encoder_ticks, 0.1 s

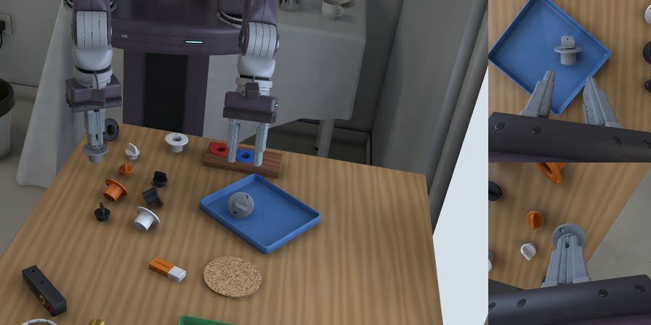R joints -8 48 0 82 1 49 164, 553 -115 81, 2 2 -100, 40 -92 -1, 3. L joints 0 45 -3 95 7 17 156, 613 177 95, 43 -4 -90, -29 -95 -9, 41. Torso joints 644. Camera 1747 46 826, -83 10 -55, 5 99 11
1955,2593,2051,2978,2058,2600,3912,3,2043,2564,2011,3131,2130,2244,3823,41,644

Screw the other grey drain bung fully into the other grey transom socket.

1944,2524,2054,3027,2140,2575,3860,0,2031,2521,2036,3199,2088,2151,3795,42,644
